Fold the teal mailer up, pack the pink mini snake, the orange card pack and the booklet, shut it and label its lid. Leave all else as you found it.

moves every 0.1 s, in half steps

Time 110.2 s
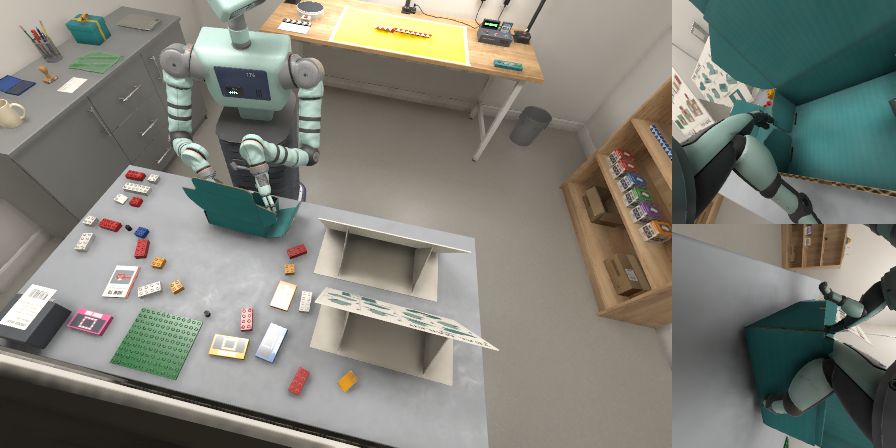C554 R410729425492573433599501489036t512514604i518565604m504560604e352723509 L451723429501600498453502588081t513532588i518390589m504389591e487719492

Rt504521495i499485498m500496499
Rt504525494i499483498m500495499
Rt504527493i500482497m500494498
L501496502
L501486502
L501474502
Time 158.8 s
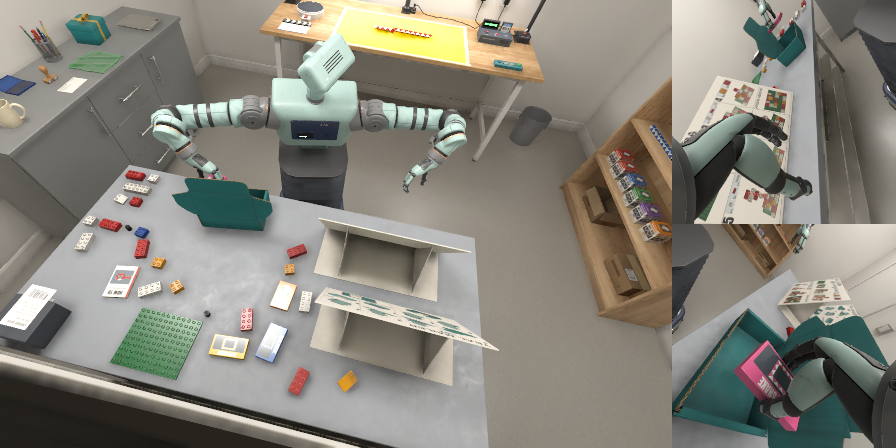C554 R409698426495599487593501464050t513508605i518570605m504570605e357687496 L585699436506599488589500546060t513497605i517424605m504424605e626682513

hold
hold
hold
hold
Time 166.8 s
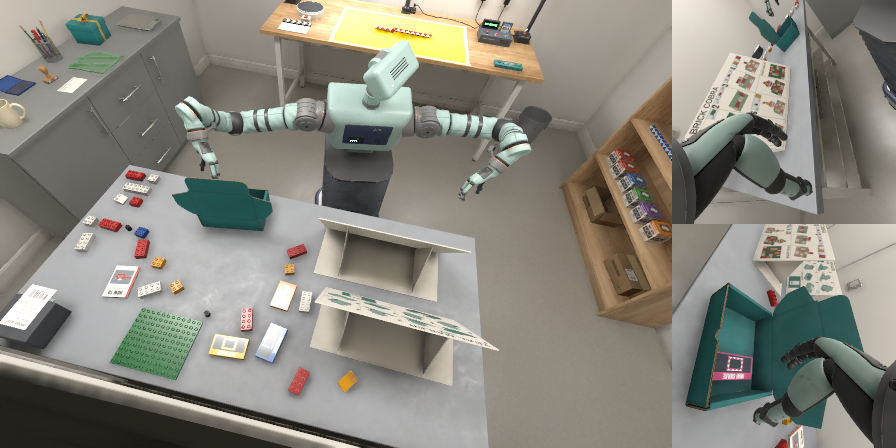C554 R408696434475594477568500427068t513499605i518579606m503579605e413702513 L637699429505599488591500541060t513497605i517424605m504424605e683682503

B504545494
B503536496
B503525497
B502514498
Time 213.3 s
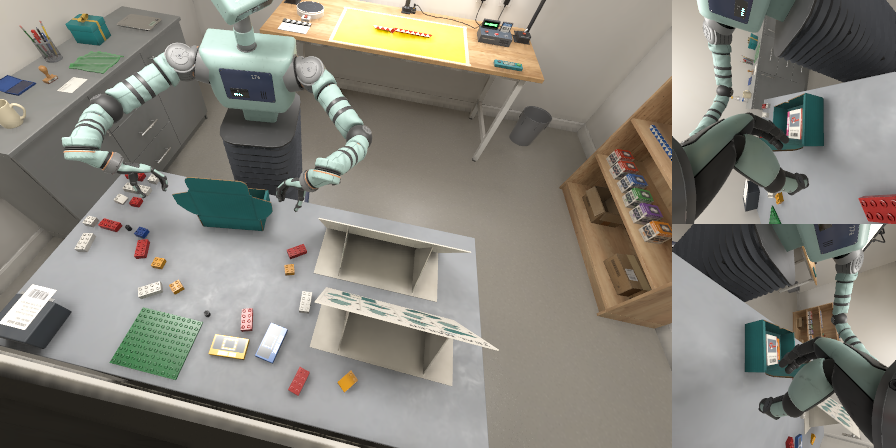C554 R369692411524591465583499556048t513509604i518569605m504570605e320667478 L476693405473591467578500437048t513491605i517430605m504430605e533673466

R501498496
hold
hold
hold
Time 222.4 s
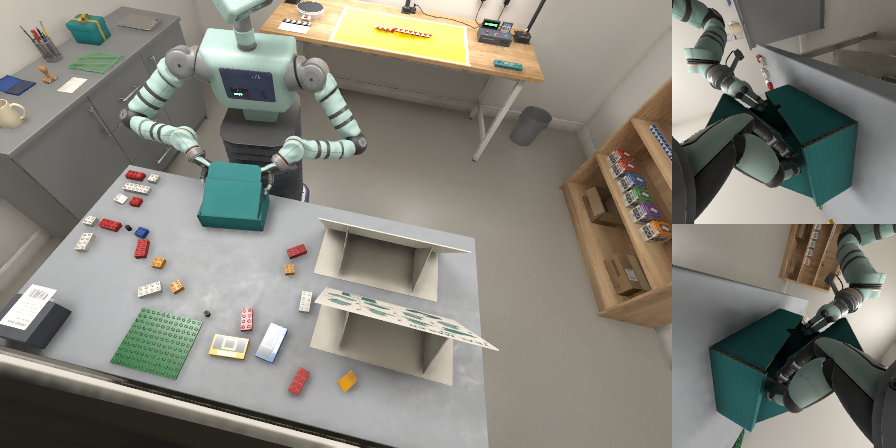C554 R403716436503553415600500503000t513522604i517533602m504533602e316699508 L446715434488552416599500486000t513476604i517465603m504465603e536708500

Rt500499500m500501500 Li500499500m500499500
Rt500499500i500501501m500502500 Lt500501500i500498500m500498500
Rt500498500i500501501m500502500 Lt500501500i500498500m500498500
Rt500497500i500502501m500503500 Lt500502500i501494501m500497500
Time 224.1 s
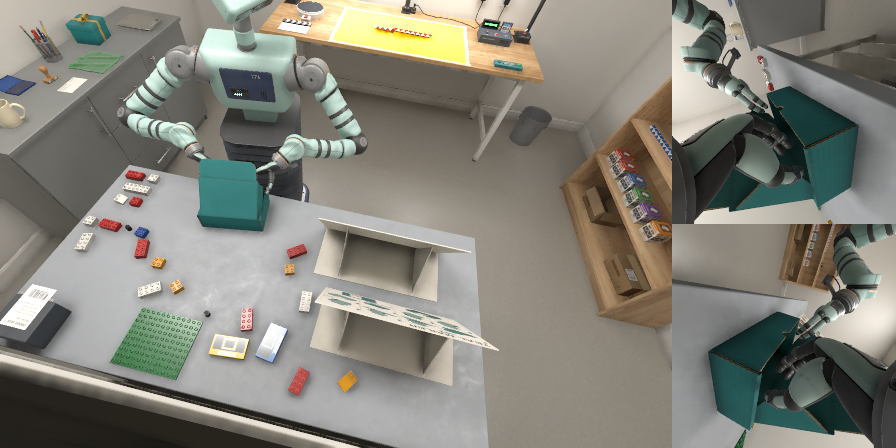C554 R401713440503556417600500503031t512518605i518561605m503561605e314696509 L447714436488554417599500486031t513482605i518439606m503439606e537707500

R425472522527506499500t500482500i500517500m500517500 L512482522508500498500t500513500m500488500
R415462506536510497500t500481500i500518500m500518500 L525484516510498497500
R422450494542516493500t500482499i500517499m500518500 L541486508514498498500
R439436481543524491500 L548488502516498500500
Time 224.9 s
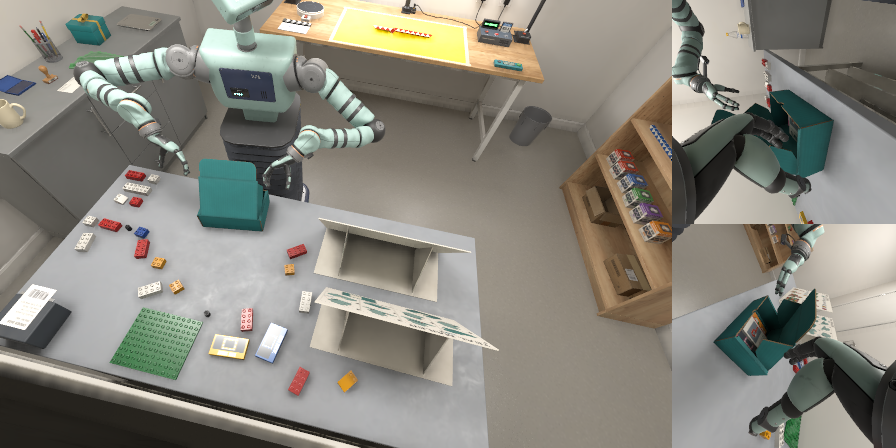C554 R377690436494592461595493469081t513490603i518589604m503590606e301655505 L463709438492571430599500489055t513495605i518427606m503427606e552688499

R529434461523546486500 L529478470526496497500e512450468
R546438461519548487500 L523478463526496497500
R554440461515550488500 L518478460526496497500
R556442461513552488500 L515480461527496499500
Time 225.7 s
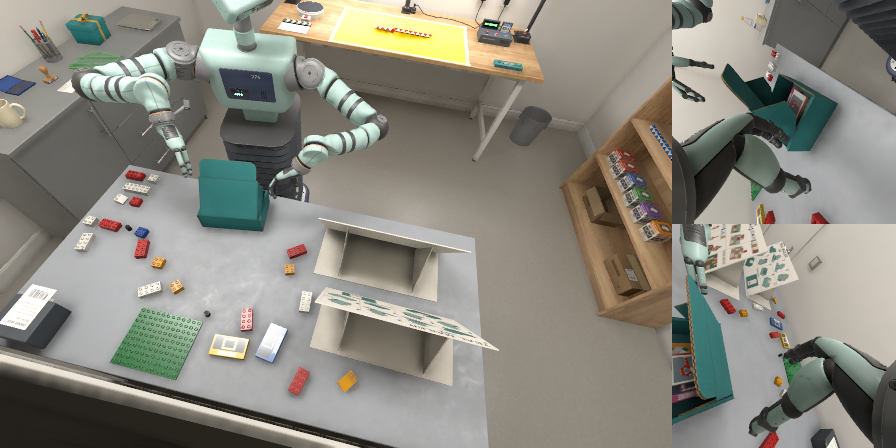C554 R400668420496600491548494413081t512490603i518589604m503590606e324643473 L471703421498593463600500495055t513495605i518427606m503427606e548673481

R560496484505532495500 L492500453520498499500
R559500487505528495500 L486504454518498499500
R559500489503528495500 L484506455516498500500
R559502489503528497500 L482508455516496500500
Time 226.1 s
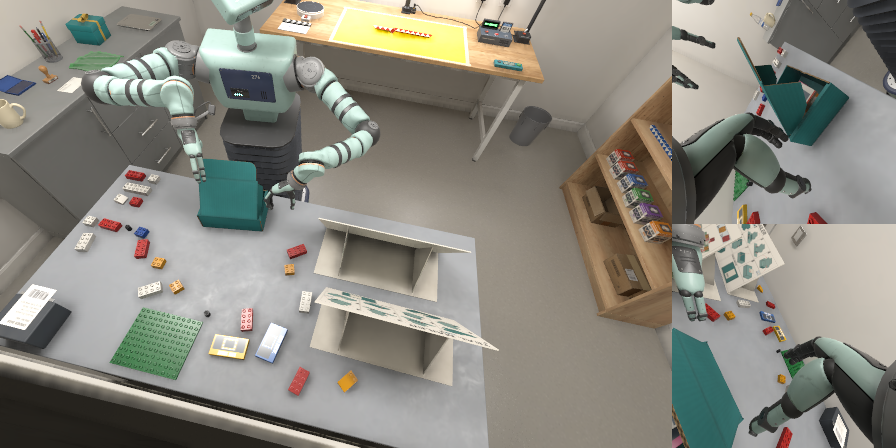C554 R413669416498600496526497404081t512490603i518589604m503590606e338638464 L468705410499598479600500496055t513495605i518427606m503427606e539672471

R559502487503528497500 L482508455516496498500
R559502489503528495500 L484508455516498498500
R553502490503524495500 L485508458515498500500
R531500494501514498500 L488502478508498500500
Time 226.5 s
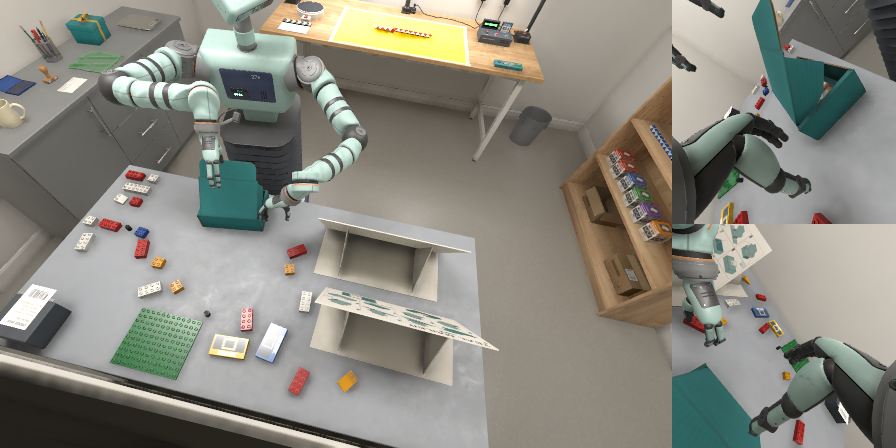C554 R427670413499600500506500400081t512490603i518589604m503590606e354634458 L465708400499600492600500498055t513495605i518427606m503427606e527671462

R510496499 L495498495
L499496502
hold
hold
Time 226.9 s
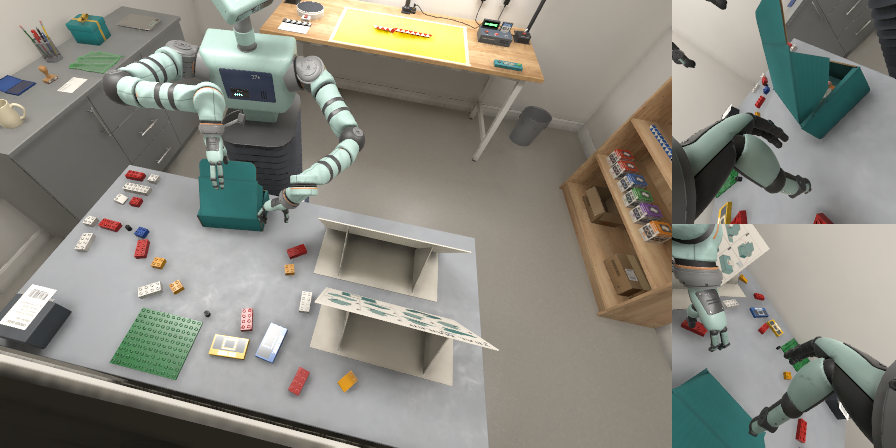C554 R428670412500600500504500400081t512490603i518589604m503590606e356633458 L464708399500600493600500498055t513495605i518427606m503427606e526671461

hold
hold
R497498503
hold
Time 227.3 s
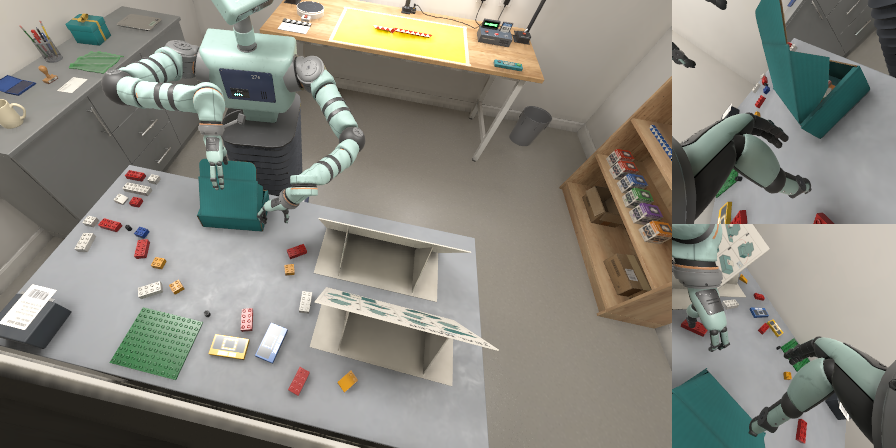C554 R428670412500600500504500400081t512490603i518589604m503590606e355634458 L465708399500600493600500498055t513495605i518427606m503427606e526671461

hold
hold
R497516513 L466504505502500499500
R498536525 L434510509504498499500
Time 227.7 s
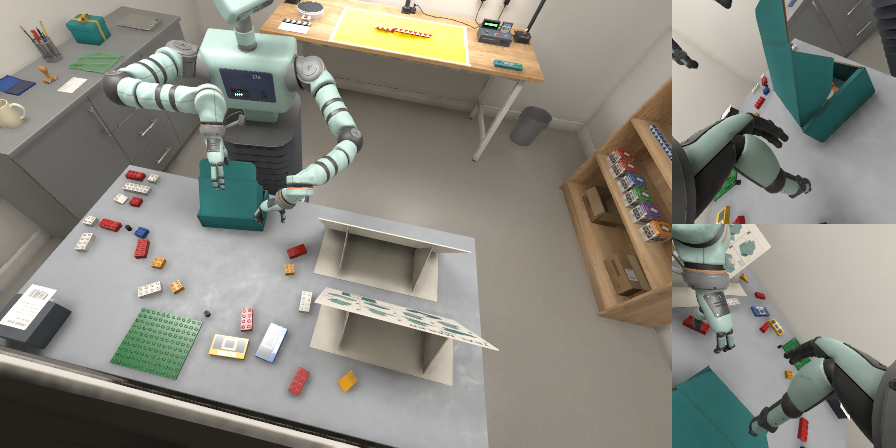C554 R428673414500600500504500400081t512490603i518589604m503590606e355634458 L460709400500600494600500498055t513495605i518427606m503427606e524671460

R497542530e493532496 L423510508504498499500
R498542533e495528497 L423510508504498501500
R500540541e496520499 L426512509504498501500
R502538547 L428512509504498501500
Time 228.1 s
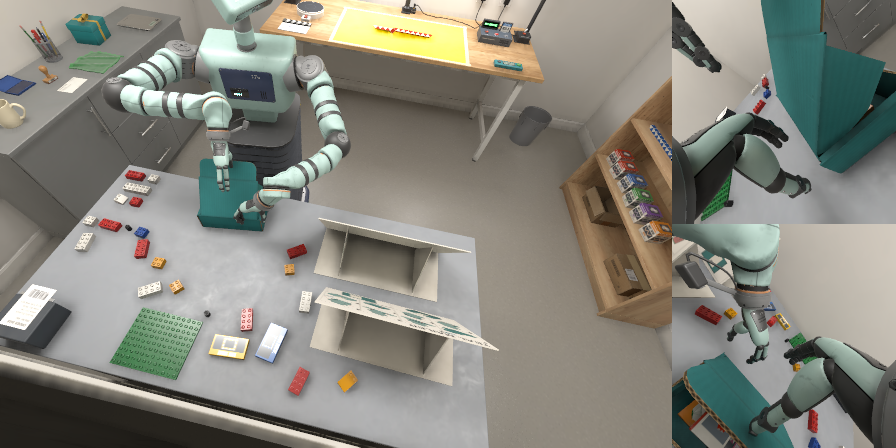C554 R428683422500600499504499400081t512490603i518589604m503590606e353639458 L443712401500600498600500500055t513495605i518427606m503427606e514673456

R503542551502502499500 L432516509504498501500
R502544549 L439516510502498499500
R501548545t501499500 L460522513
R502552541 L481524513
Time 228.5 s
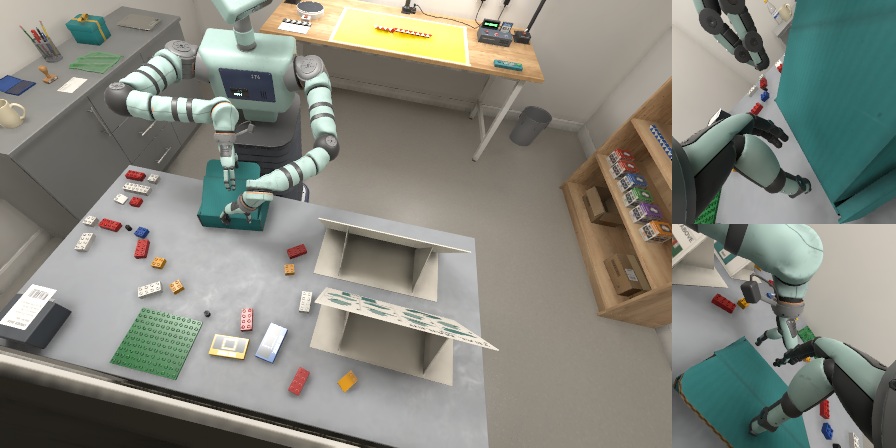C554 R428694432500600500503500400081t513490603i518589604m503590606e353643457 L432718403500600500600500501055t513495605i518427606m503427606e504675454

R503554536 L493520514
R502556532 L498512515
R501558527 L501504510
R501558520
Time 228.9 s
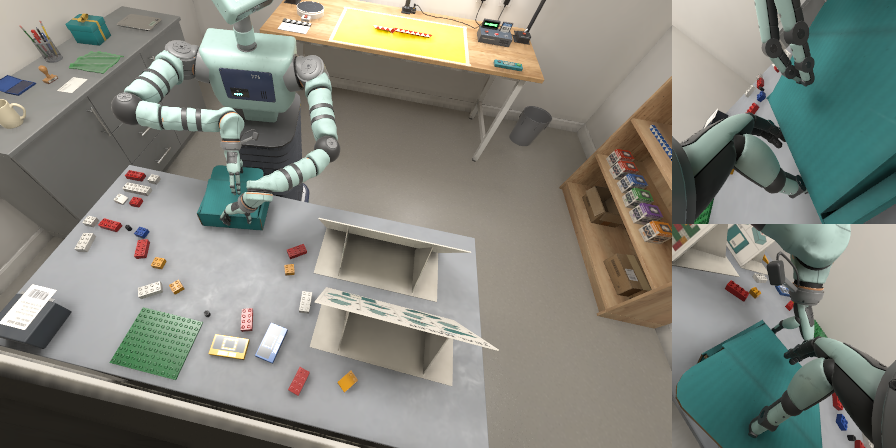C554 R429707438500600500503500400081t512489603i518589604m503590606e354650457 L431720405500600500600500501055t513495605i518427606m503427606e505678455

R500550515498500501500
R499540511496500499500t501501500
R500532508492500500500
R500526508487500499500
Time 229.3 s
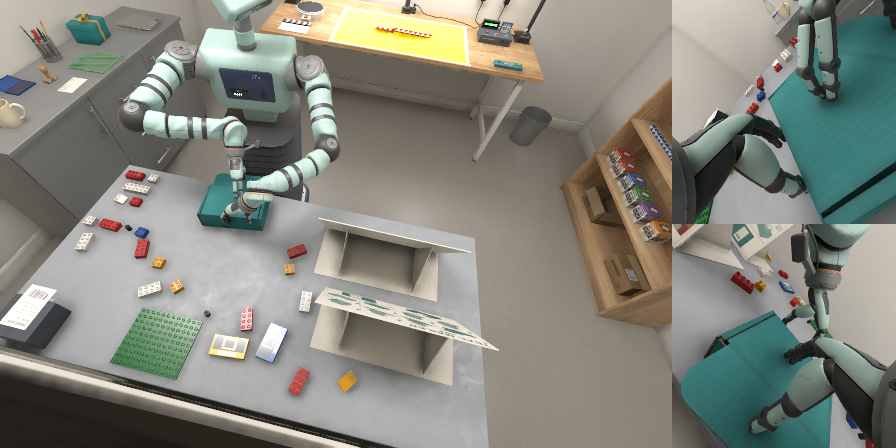C554 R429716439500600496503496400081t513491603i518589604m503590606e355657457 L431720405500600500600500501055t513495605i518427606m503427606e505678455

R500522508477500500500
R500516506467500500500t501499499
R499516504463500499500m500499500
R498518501462500498500e504560509
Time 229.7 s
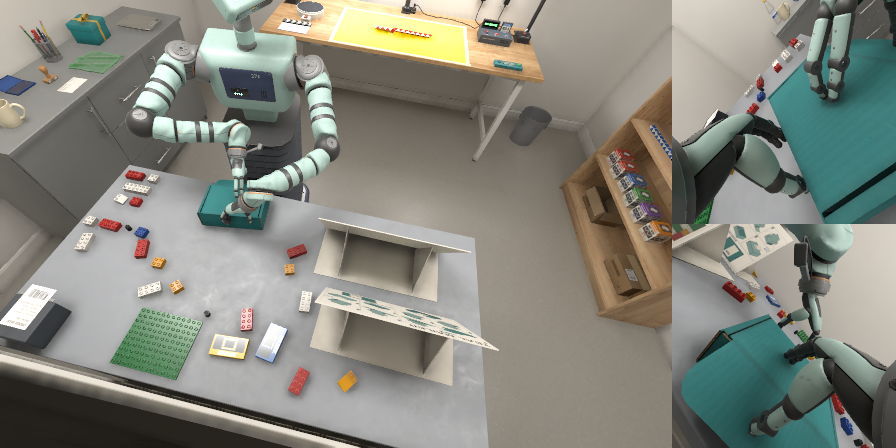C554 R429719440501596472503472404081t513489602i518589604m503590605e358663457 L431720405500600500600500501055t513495605i518427606m503427606e505678455

R499514496468500498500t501503501e496568516
R497510490475500500500t502504502e494558518
R497506488482500501500t502506502e493538514
R497506490487500499500t501508502e494524510
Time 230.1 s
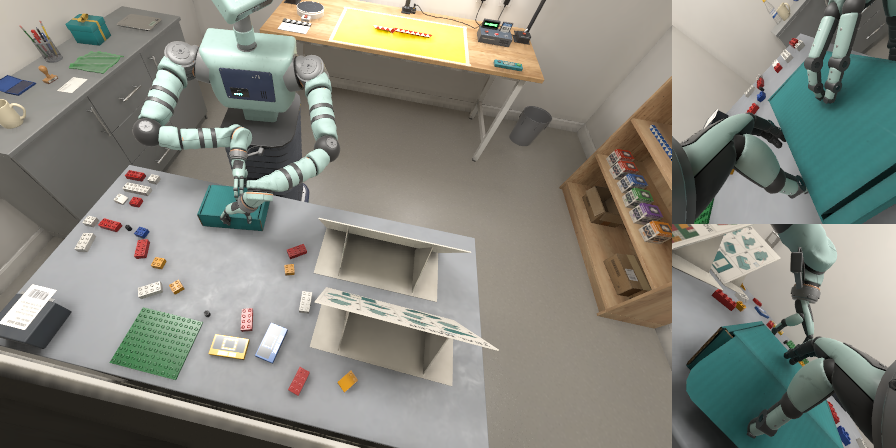C554 R429720438501591458503458409081t514488602i518589604m503590605e356675460 L431720405500600499600500501055t512495605i517427606m503427606e505678455

R498504492t501508502e496520507
R500500500t501506501e496522509
R499494513e495532514
R500486525500500500500t500503500 L499498504t502500500
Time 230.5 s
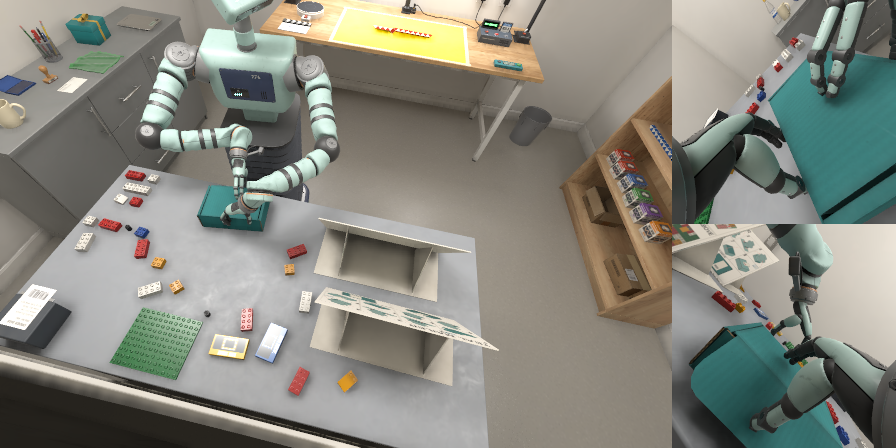C554 R429719440502591458503457410081t514493603i518589604m503590605e355680463 L431721405500600500600500501055t511495605i517427606m503427606e505678455

R501476535504500501500t500502500 Li501499499
R501464537509500502500t500501500
R501454529513500501500 Lt502500499
R503450518513500501500t499498501
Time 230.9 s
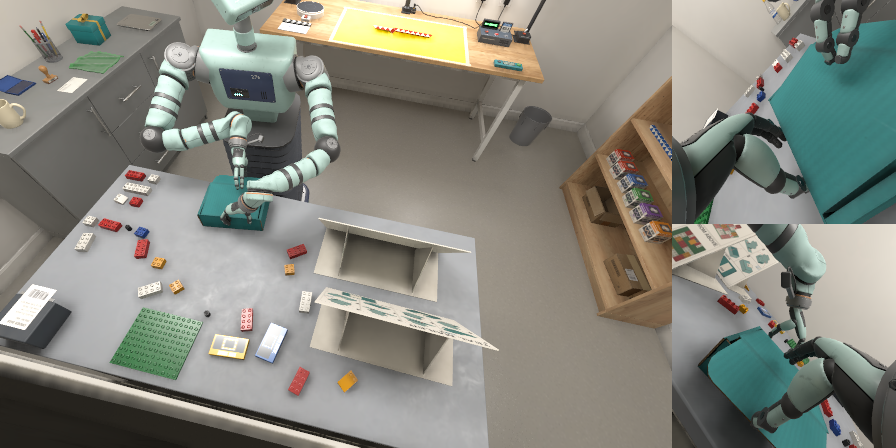C554 R429711446502594465504465406081t514494603i518589604m503590605e356686465 L431720405500600500600500501055t513495604i518426605m503427606e505678455

R501468510508500500500t499497501
R499488504t499496500
Li500500501
Lt500501501
hold
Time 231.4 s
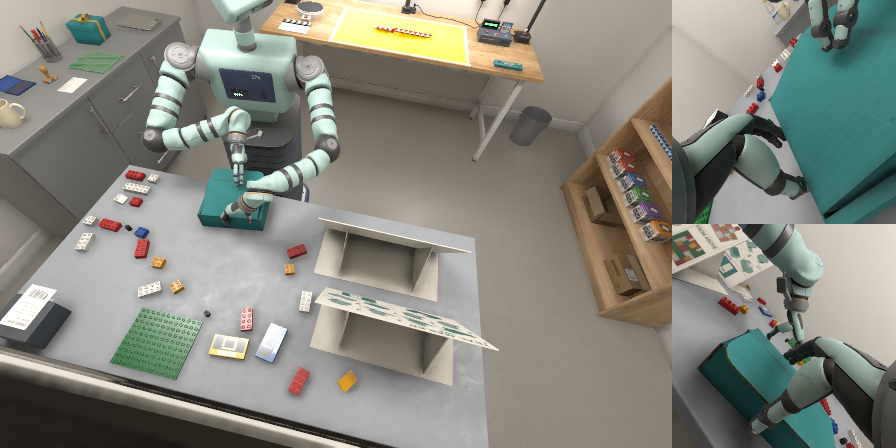C554 R429709447502595468504468405081t513490603i518589604m503590605e356687465 L431721405500600500600500501056t513495604i518426606m503427606e505678455

hold
R501496504
R501496504500502500500
Lt499499500
R501498504 Lt500497500i500501500m500501500
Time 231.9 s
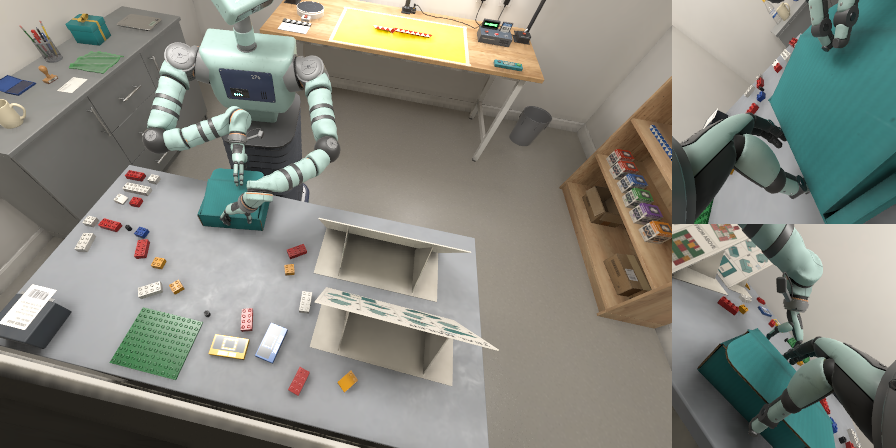C554 R429709447501595468503468405081t513490603i518589604m503590605e357687466 L431720405500600500600500501056t513496605i518426606m503427606e505678455

Lt500492500i500504500m500502499
Lt500500499i500501500m500499500
R501496502509500502500e498486494 L501496504t500502500
R500494500523500502500 L502496508i500498500m500498500
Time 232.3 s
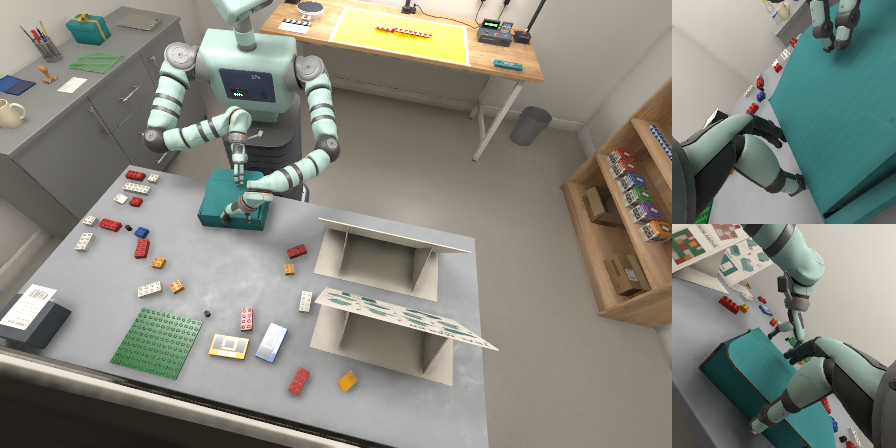C554 R430709447501595469503469405081t513490603i518589604m503590605e357687465 L431720405500600500600500501052t513492604i518428606m503427605e505678455

R501492498529500501500 L500498508500498500500t500502500
R500492494527498499500 L500498506
R499492490516498500500
R499494488504500501500
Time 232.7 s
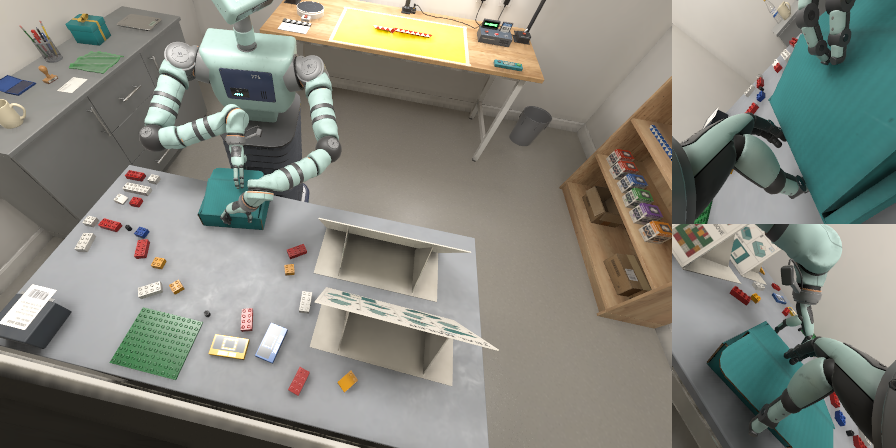C554 R430708446501599488504488401081t513490603i518589604m503590605e356683464 L432721406500600500600500502056t513495604i518426606m503426605e506678456

R496498486490502501500 Li500500499
R498500484475500498500
R497502482468500498500
R497506482473500499500t500507503 Lt501501500
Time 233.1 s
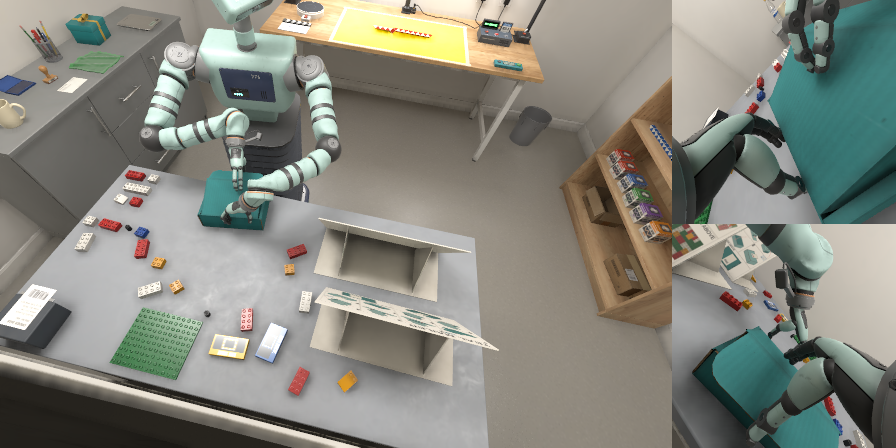C554 R429709441501597475503475403081t513483601i518589604m503590605e355685465 L432721406500600500600500502055t511494604i517427605m503426605e506678456

R498504486481500499500t500509504
R498500492490500501500t500512504 Lt502501500i502499500
Rt500513505
Rt500514505 Li502499501
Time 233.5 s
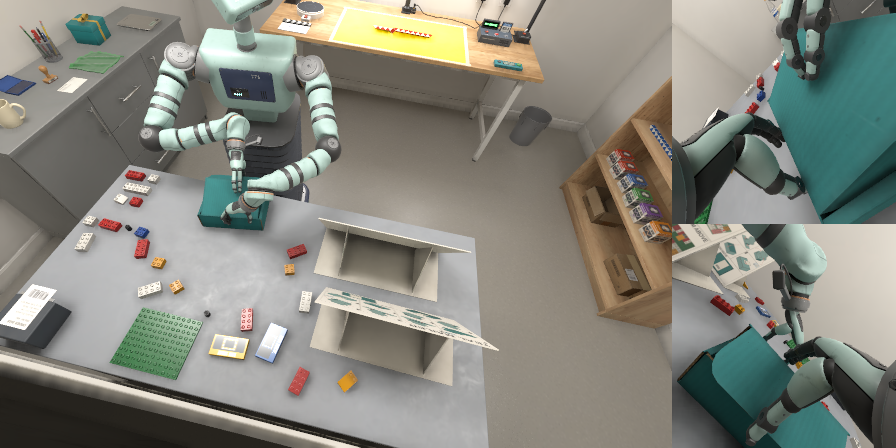C554 R429709439501594467504467406081t513484601i518589604m503590605e355685465 L432721406500600500600500502056t511495604i517427605m503426605e506678456

Rt500513504 Lt503501501i502499501
Rt500509503i500499501m500498500
R501498502491500498500t500503501i500495501m500495500 Lt503501500i503500500
R501498502483500498500t499500500i500495501 Lt503501500
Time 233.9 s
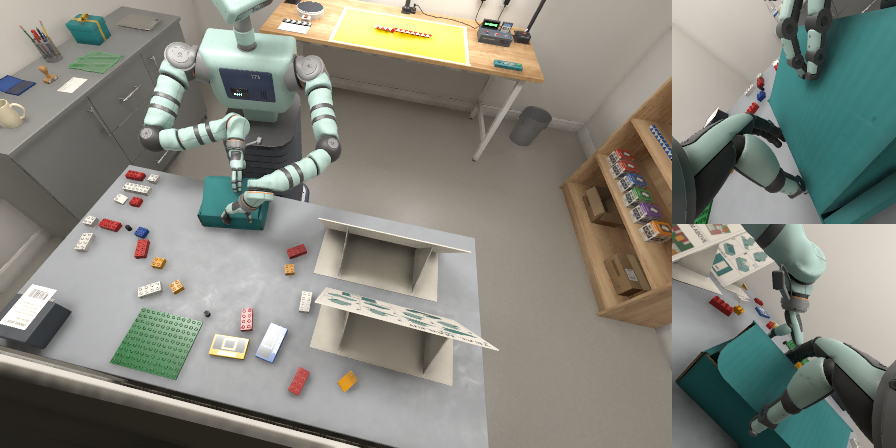C554 R429709439501593465503464407081t513489603i518586605m503588605e354685466 L432720406500600500600500502056t512495605i517426606m503426605e506678456

R498498501479500499500t500501500i500496500m500495500 Lt503501500
R498498501475500500500i500504499m500495500e498498499
R499498502473500499500t500503501m500495500
R499498502473500499500m500495500
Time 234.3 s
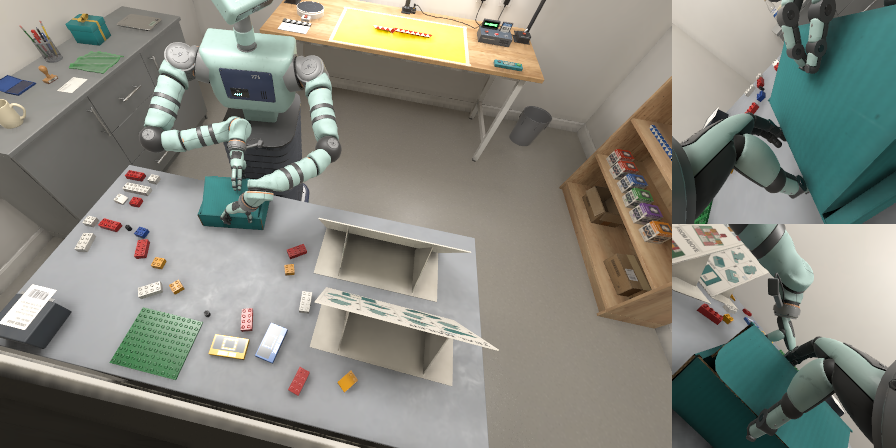C554 R429709438502586449503449414081t513486602i518585606m503581605e354687466 L432720406500600500600500502056t513495605i518427605m503426605e506678456

R498500501475500498500m500495500 Li501499500
R499500496477500500500m500495500
R498500492485500500500m500495500e498500501 Lt502500499
R499498488m500495500e496500501
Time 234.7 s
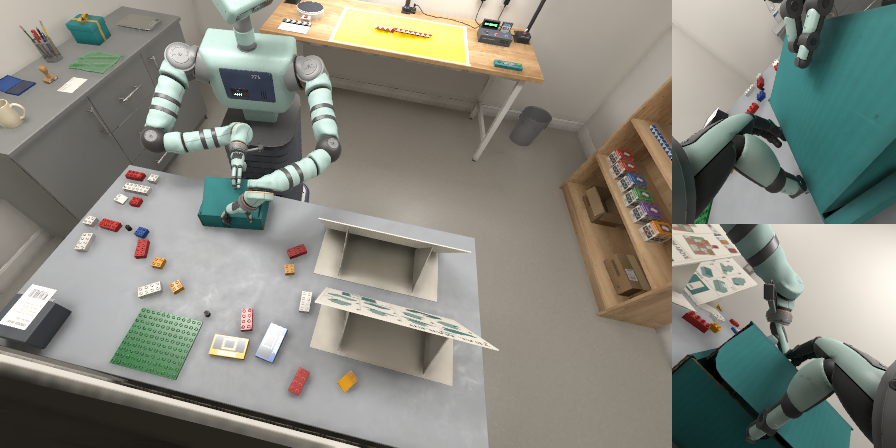C554 R429709437502578437503437422081t513485602i518587605m503575605e354688467 L432720406500600500600500502056t513495605i518426605m503426605e506678456

R497498490m500495500 Li500499500
Rm500495500 Lt501500500
Rm500495500
R501498502t500508503m500499500
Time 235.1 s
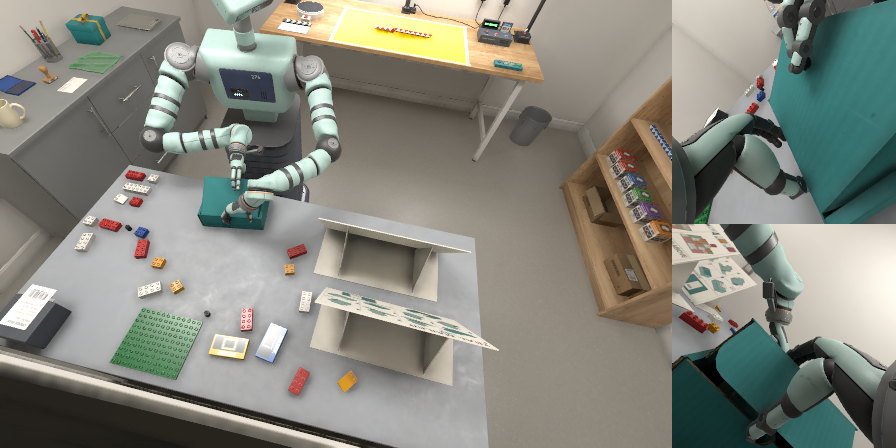C554 R429709436502577437503437423081t513485602i518587605m503571605e354688467 L432720406500600500600500502056t513495604i518426605m503426605e506678456

Rt500520505i500493502m500497499
Rt500534504i499484503m500492498
Rt501544501i499475503m500486497 Li501500500
Rt501535500m501482496
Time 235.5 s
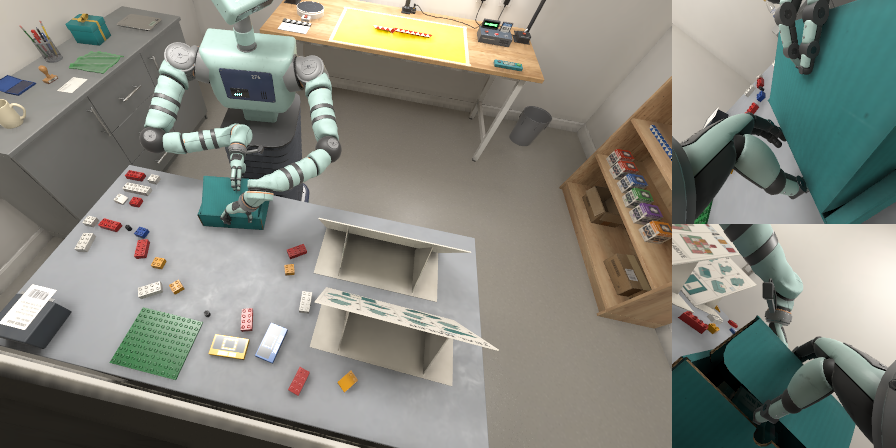C554 R429709436502577436503436423061t513502606i517577607m503575605e354688467 L432720406500600500600500502056t513495604i518426605m503426605e506678456

Rt501530499i500484501m501478496
Rt501528498 Lt500501501
hold
Rt500514496i500493499m500489498 Lt499500500i499500500
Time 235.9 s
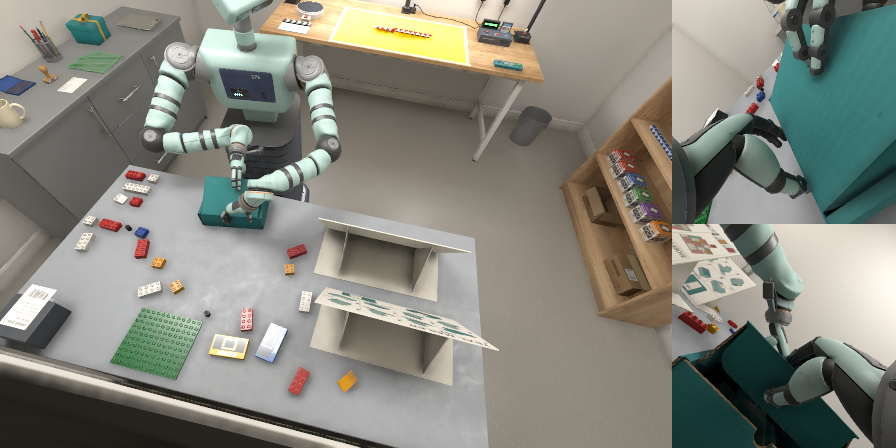C554 R429709435502577436503436423031t514520607i517565609m504562604e354688467 L432721406500600500600500502057t514496605i519426605m503426605e506678456

Rt502532485i500471488m500471494
Rm501467493
Rt502528486i499478490
R499500502502500499500t502517492i499495497m498488496
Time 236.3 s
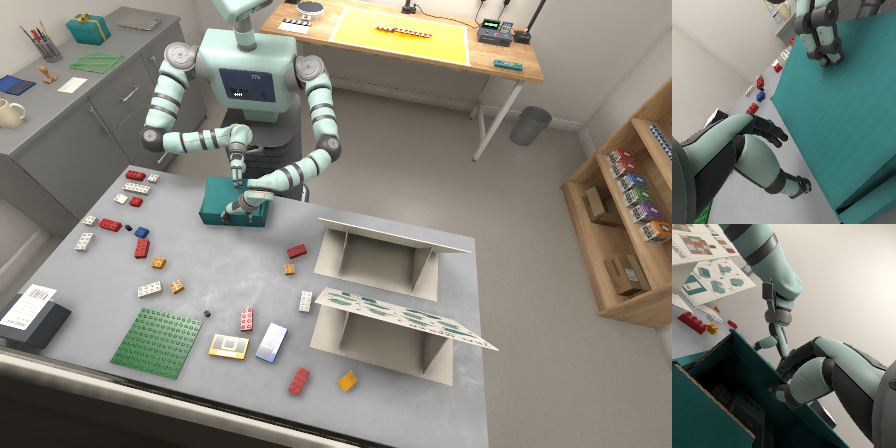C554 R429709436502577436503436423004t512529603i518544601m504546606e354688467 L432720406500600500600500502056t513495604i518426605m503426605e506678456

R499504502508500500500t502507498i500504503m501500498
R497508503516500500500t502501500i501508504m503506499
R498510507525500500500t502500500i501508503m502506499
R498510509527500501500t501499500i500506501m501504500
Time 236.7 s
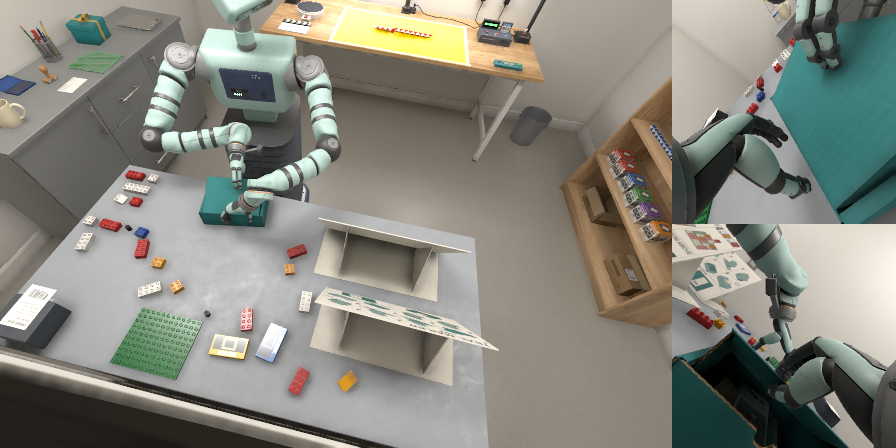C554 R428711437502583444503444417014t514526604i518552605m506553605e353688467 L431720406500600500600500502056t513495604i518426605m503426605e506678456

R500506508523500502500t500500499i500504500m501503499e499496498
R500502508517500502500t500497499i500508500m501505500e501496498
R500500508515500500500t499489499i500515500m500512500e500498500
R500500508516500500500t499482499i500521499m499517500
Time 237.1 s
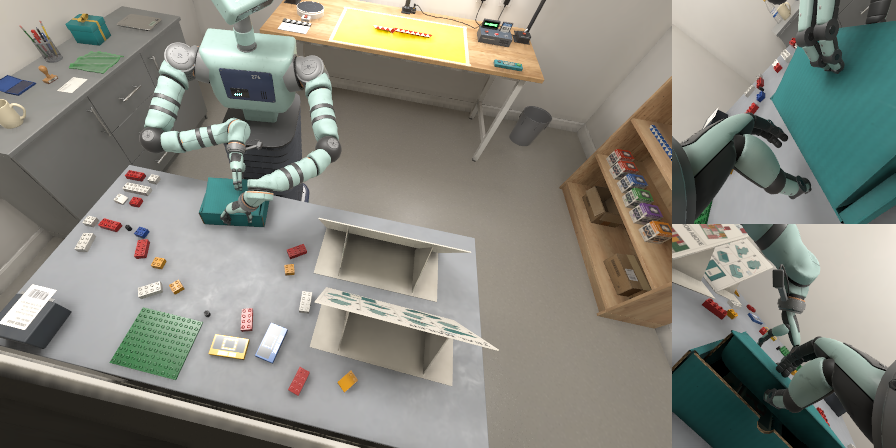C554 R428712439502590456504456410031t514518604i518561605m507561605e353689467 L432720406500600500600500502056t513495604i518426605m503426605e506678456

R500500506518500499500t499475498i499526498m499522499
R500502508521500501500t499474498i500519500m497519500
R501502510521500503500t500482499i500513500m498516501
R501502510523500500500t500493500m498509501
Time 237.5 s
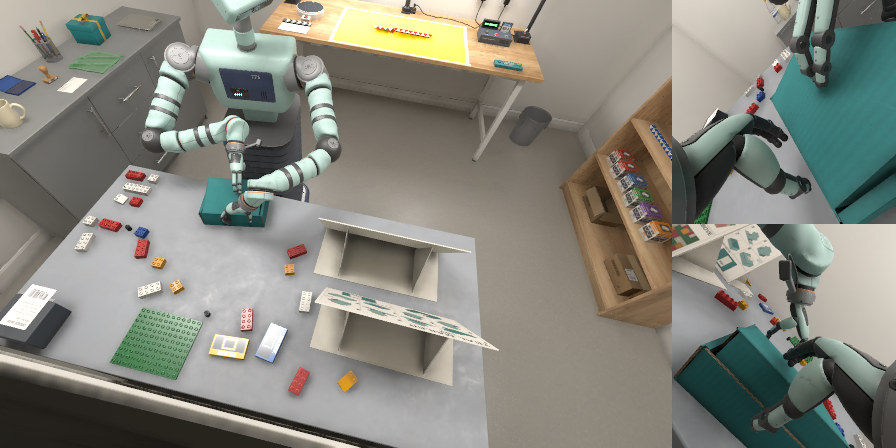C554 R428713440501596471504471404081t513490603i518588604m504585605e354689468 L432721406500600500600500502056t513495604i518426605m503426605e506678456

R501504510523500500500e501494496
R498506509521500501500e501492496
R498508509523500500500e501496498
R500508508523500500500e501496498
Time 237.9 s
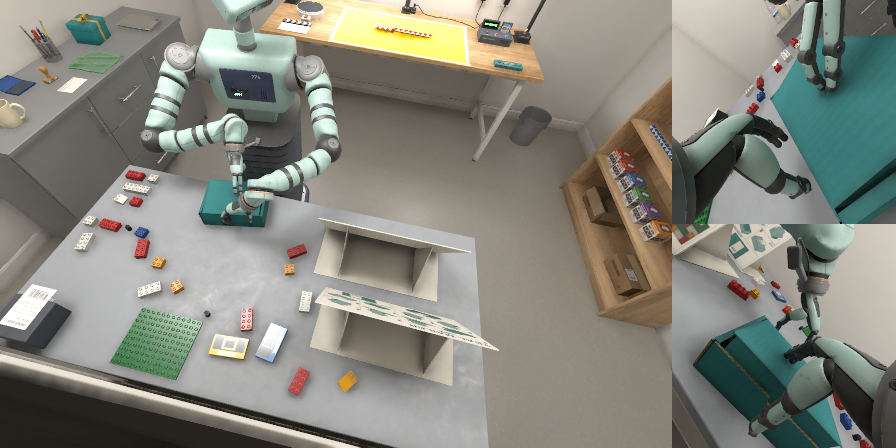C554 R428715442501599488504488401081t513489603i518589604m504592605e354689467 L432720406500600500600500502056t513495604i518426605m503426605e506678456

R500508508519500501500
R500508508515500500500m500496500
R498508509511500501500m500494501
R498508509506500500500m500492501
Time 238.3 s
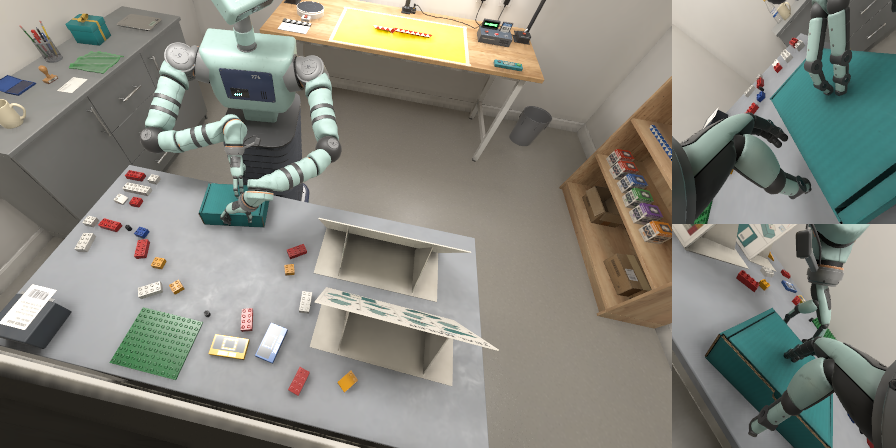C554 R428717444500600498504498400081t513489603i518589604m503594604e354688467 L432720406500600500600500502056t513495604i518426605m503426605e506678456

R500506508m500492502
R501504510m500493502
R499504511m500492502
R499504511m500491502
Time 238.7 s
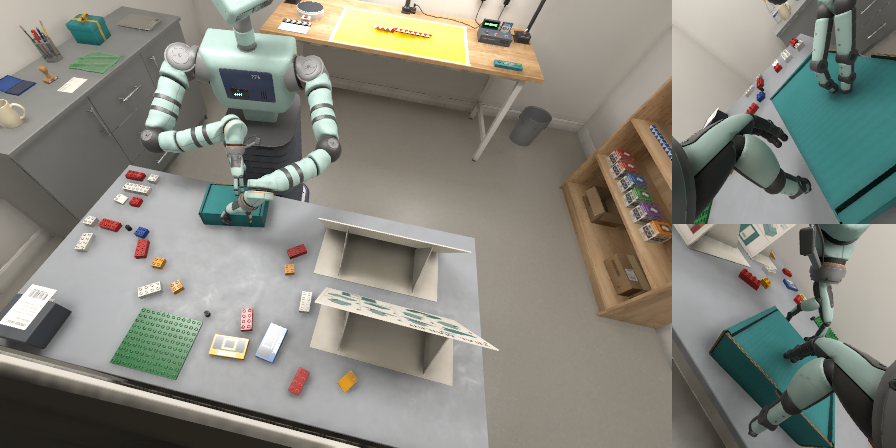C554 R428717445500600499504499400081t513489603i518588605m503594604e354689467 L432720406500600500600500502056t513495604i518426605m503426605e506678456

Rm500490502
Rm500489502
Rm500488502
hold
R499498504t500508501i500496501m500490502 L500492500
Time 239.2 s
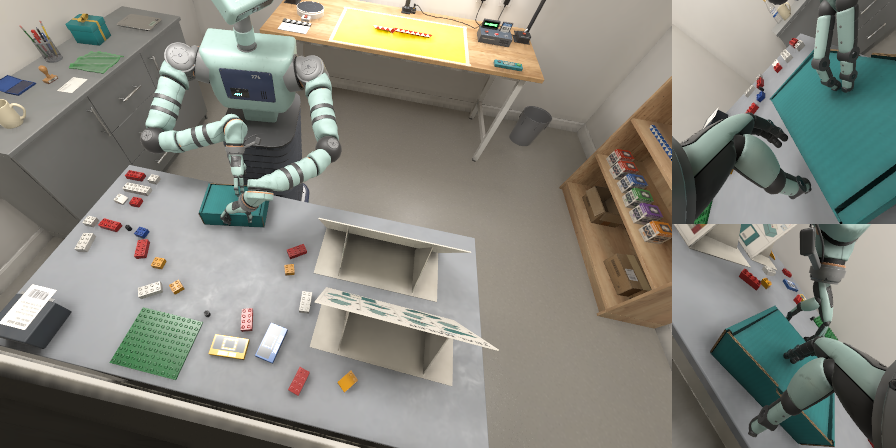C554 R428717445500600498504498400081t513490603i518588605m503591604e354689467 L432720406500600500600500502056t513495604i518426605m503426605e506678456

R500482506t500513501i500491501m500488501 L501474496
R500462506t500515501i500489501m500486501 L504452491
R497434505t500512500i500494499m500489500 L520432491
R490420503498502501500t500512500i500497498m500488500 L539422498
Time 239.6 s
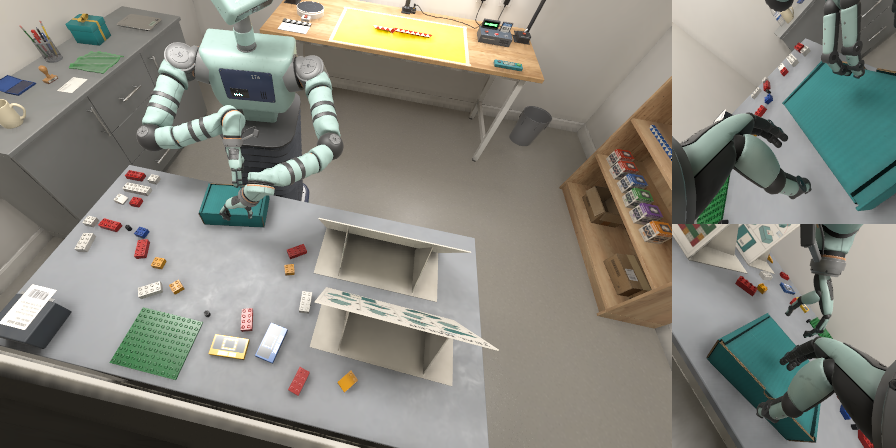C554 R428707446500600499504499400057t513506605i518575606m503575606e354683464 L435709404500600500600500502056t513495604i518426605m503426605e508673454

R466434496492504500500t500511500i500495499m500488500e466428480 L552428515498502501500
R439454489485506500500t500505500i500491500m500495500e438448502 L558442532498502501500
R424474487483508498500t500504500i500489500m500495500 L561466552496502501500
R417488484481508499500t500503500i500499500 L561486569496504499500
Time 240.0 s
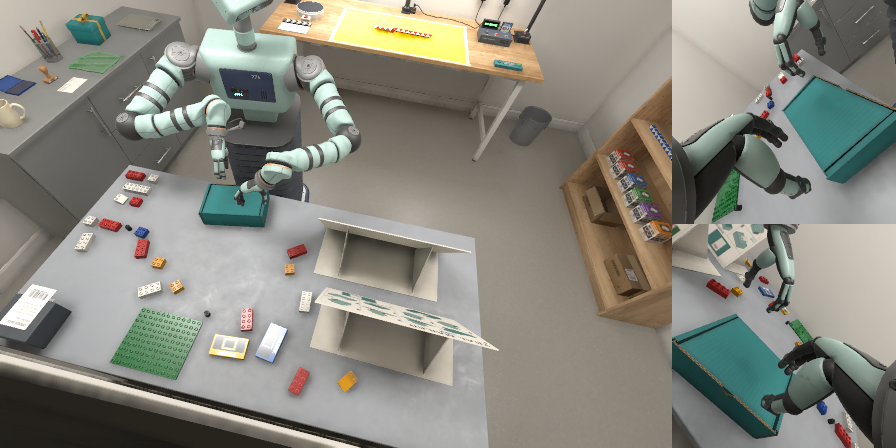C554 R414699443501599488499488401040t513514605i518566606m503566606e343672464 L448699412500600496600500501056t513495604i518426605m503426605e522668458

R415496485481508499500t501516497i500494499m500492498 L561496575496504499500
R417496482479508499500t500501500i500497500m500499500e423532561 L563498574496504499500
R417496482479508499500t501510498i500488498m500495499e427526567 L563496574496504499500
R417496484479508499500t499493501i500499500m500502501 L561496575496504501500
